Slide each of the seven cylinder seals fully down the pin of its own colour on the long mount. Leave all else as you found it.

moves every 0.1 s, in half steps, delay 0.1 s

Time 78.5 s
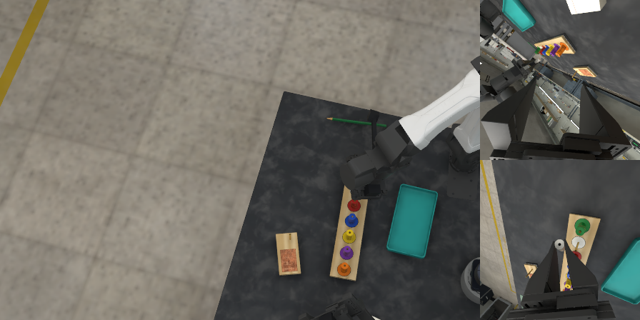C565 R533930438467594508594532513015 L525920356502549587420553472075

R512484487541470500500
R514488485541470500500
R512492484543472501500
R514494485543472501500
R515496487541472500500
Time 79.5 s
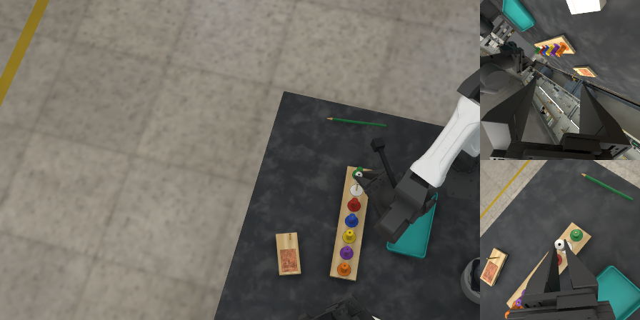C565 R538927432456578545577508563015 L525920356502549587420553472075

R500514500518488501500
R500508500
hold
R500500500503498500500
R499502499
R497508497
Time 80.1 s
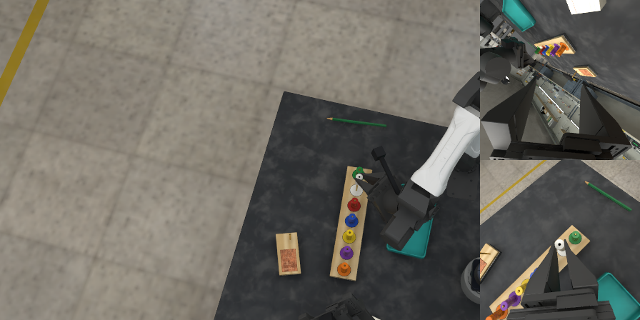C565 R539929432453574549573502568015 L525920356502549587420553472075

R494512497501498499500
R496512496
hold
hold
R500502503
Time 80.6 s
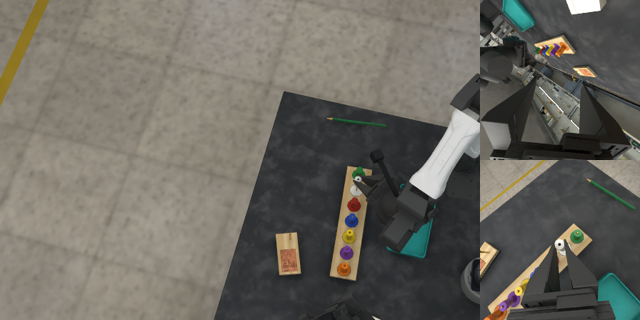C565 R538930431453574548573501568015 L525920356502549587420553472075

hold
R503506503
R503508506
hold
hold
hold
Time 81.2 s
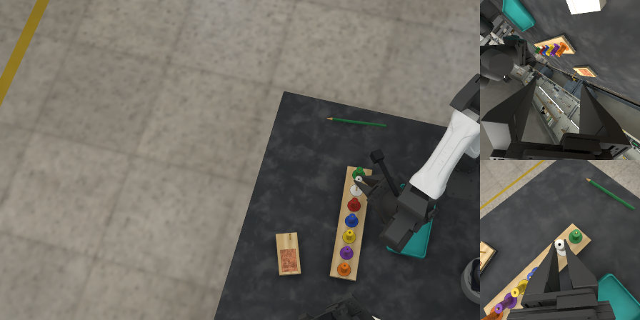C565 R538931432454574549573500568015 L525920356502549587420553472075

R499500499
R497502497499500501500
R497512500
R497522500
R499522501
hold
R500506500
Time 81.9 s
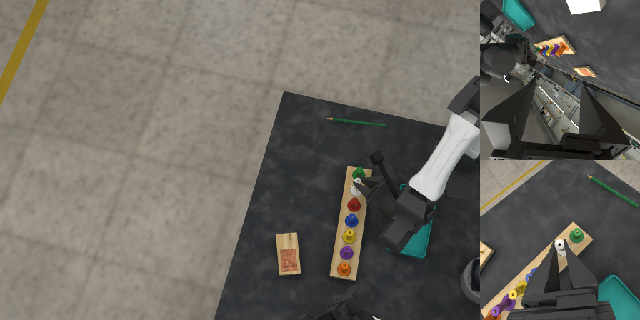C565 R538934432453574549573501568015 L525920356502549587420553472075

hold
R499506501499500499509
R499516501
R500526500
R501534501
R500536503
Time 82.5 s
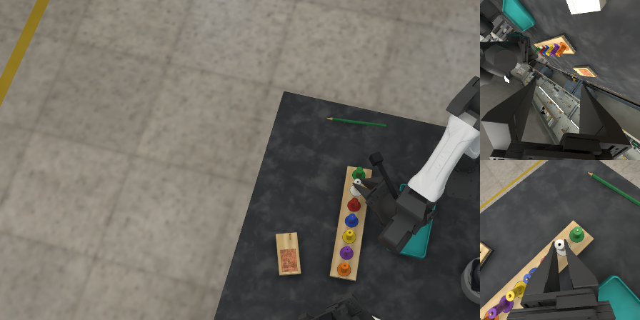C565 R538937432453574548573502569015 L525920356502549587420553472075

R499530504
R499524501
hold
hold
R499512501500500497510
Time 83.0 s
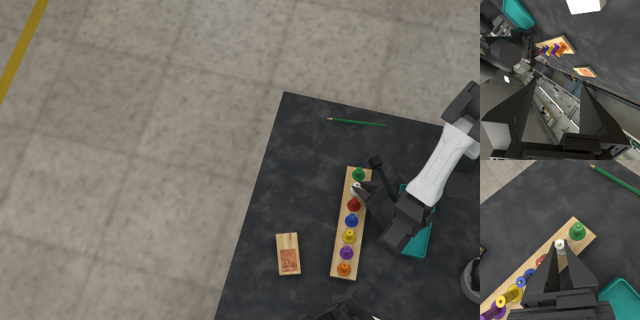C565 R538940432453574548573502569015 L525920356502549587420553472075

hold
hold
hold
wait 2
R507488498501500499500
R512464492
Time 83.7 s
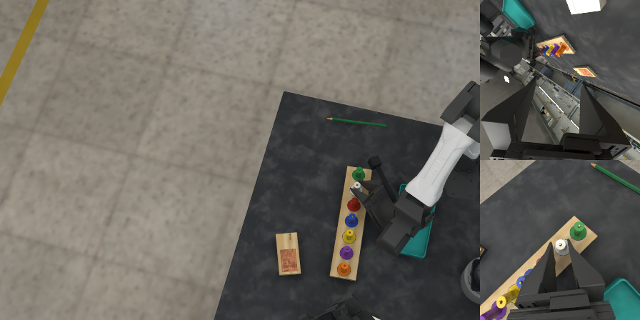C565 R538941432453574547573502569025 L525920356502549587420553472075

R514440494
R513424495
R524422503
R541426511
R557442515
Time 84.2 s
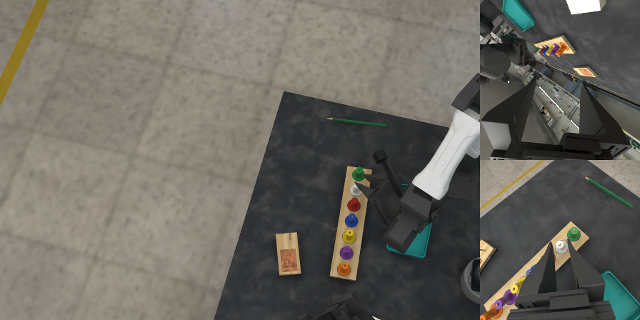C565 R541929432453574548573501569025 L525920355502549587420553472075

R563456518
R556472516
R544482517
R529492513
hold
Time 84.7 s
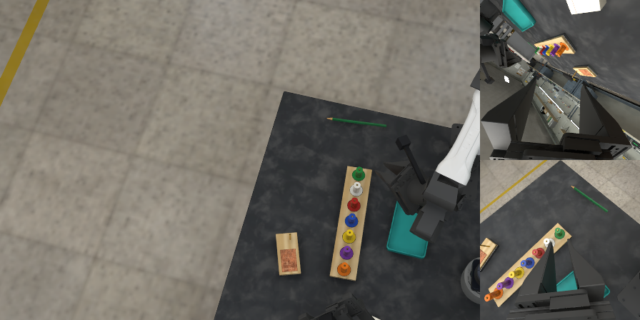C565 R552920435453574548573502569025 L525920356502549587420553472075

hold
hold
hold
hold
hold
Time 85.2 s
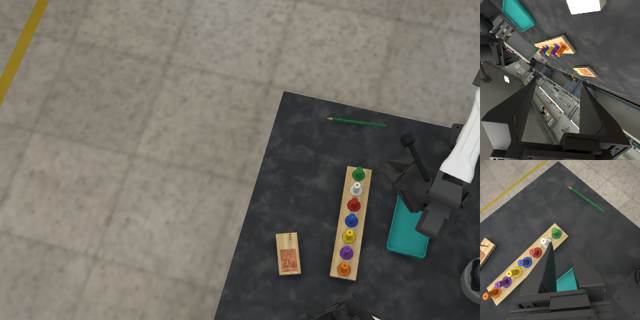C565 R553920435453574548573501569025 L525920356502549587420553472075

hold
hold
hold
hold
hold
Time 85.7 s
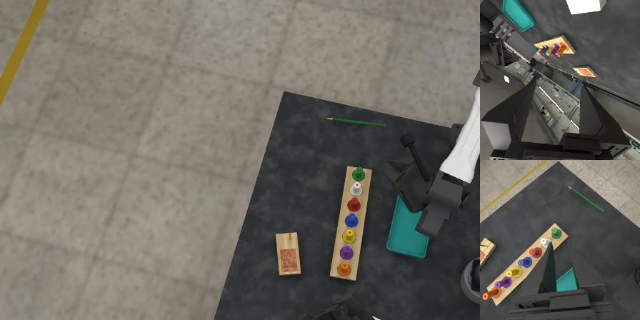C565 R553920435453574548573501569025 L525920356502549587420553472075

done
